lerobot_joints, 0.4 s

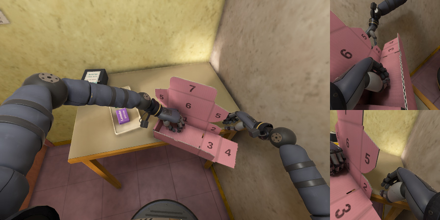R joints -4 38 -4 105 62 -43 0, 507 -257 853, 17 46 -87, 96 13 26, 8, tips 15 35 124, 21 59 125, 4 59 125, -13 59 122, -28 61 109. L joints 79 21 -122 76 -19 28 90, 487 -23 817, -8 -23 -97, 0 97 -23, 5, tips 17 -40 122, 21 -61 125, 4 -60 125, -13 -62 122, -28 -63 109. Torso joints 739. Base. Head 3 52. Camera 122 5 1443, 61 4 -79, 6 -100 0
{"right_j1.pos": -3.8, "right_j2.pos": 37.5, "right_j3.pos": -4.0, "right_j4.pos": 104.5, "right_j5.pos": 61.9, "right_j6.pos": -42.7, "right_j7.pos": -0.1, "right_grip.pos": 9, "right_thumb_x.pos": 14.8, "right_thumb_y.pos": 35.3, "right_thumb_z.pos": 124.3, "right_index_x.pos": 21.0, "right_index_y.pos": 58.5, "right_index_z.pos": 125.1, "right_middle_x.pos": 3.9, "right_middle_y.pos": 58.6, "right_middle_z.pos": 125.2, "right_ring_x.pos": -12.7, "right_ring_y.pos": 59.1, "right_ring_z.pos": 121.6, "right_little_x.pos": -27.8, "right_little_y.pos": 60.9, "right_little_z.pos": 109.5, "left_j1.pos": 78.6, "left_j2.pos": 20.6, "left_j3.pos": -121.6, "left_j4.pos": 76.0, "left_j5.pos": -19.5, "left_j6.pos": 27.9, "left_j7.pos": 90.3, "left_grip.pos": 6, "left_thumb_x.pos": 16.9, "left_thumb_y.pos": -40.1, "left_thumb_z.pos": 122.3, "left_index_x.pos": 20.7, "left_index_y.pos": -60.7, "left_index_z.pos": 125.5, "left_middle_x.pos": 4.4, "left_middle_y.pos": -60.3, "left_middle_z.pos": 125.4, "left_ring_x.pos": -12.7, "left_ring_y.pos": -61.6, "left_ring_z.pos": 121.8, "left_little_x.pos": -27.9, "left_little_y.pos": -63.3, "left_little_z.pos": 109.3, "t1.pos": 739.0, "forward.pos": 0.0, "left.pos": 0.0, "turn_left.pos": 0.0, "pan.pos": 3.5, "tilt.pos": 52.5}

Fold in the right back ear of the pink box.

{"right_j1.pos": 0.8, "right_j2.pos": 35.1, "right_j3.pos": -8.1, "right_j4.pos": 96.7, "right_j5.pos": 75.0, "right_j6.pos": -38.2, "right_j7.pos": -16.0, "right_grip.pos": 9, "right_thumb_x.pos": 14.8, "right_thumb_y.pos": 35.0, "right_thumb_z.pos": 124.3, "right_index_x.pos": 21.1, "right_index_y.pos": 58.9, "right_index_z.pos": 125.2, "right_middle_x.pos": 3.9, "right_middle_y.pos": 58.6, "right_middle_z.pos": 124.8, "right_ring_x.pos": -12.7, "right_ring_y.pos": 59.0, "right_ring_z.pos": 121.6, "right_little_x.pos": -27.8, "right_little_y.pos": 60.9, "right_little_z.pos": 109.5, "left_j1.pos": 77.3, "left_j2.pos": 20.3, "left_j3.pos": -121.4, "left_j4.pos": 75.0, "left_j5.pos": -19.6, "left_j6.pos": 27.8, "left_j7.pos": 89.5, "left_grip.pos": 26, "left_thumb_x.pos": 11.8, "left_thumb_y.pos": -20.2, "left_thumb_z.pos": 126.5, "left_index_x.pos": 20.8, "left_index_y.pos": -60.9, "left_index_z.pos": 125.9, "left_middle_x.pos": 4.4, "left_middle_y.pos": -60.3, "left_middle_z.pos": 125.5, "left_ring_x.pos": -12.7, "left_ring_y.pos": -60.8, "left_ring_z.pos": 121.7, "left_little_x.pos": -27.8, "left_little_y.pos": -63.2, "left_little_z.pos": 109.3, "t1.pos": 738.1, "forward.pos": 0.0, "left.pos": 0.0, "turn_left.pos": 0.0, "pan.pos": 3.5, "tilt.pos": 52.5}
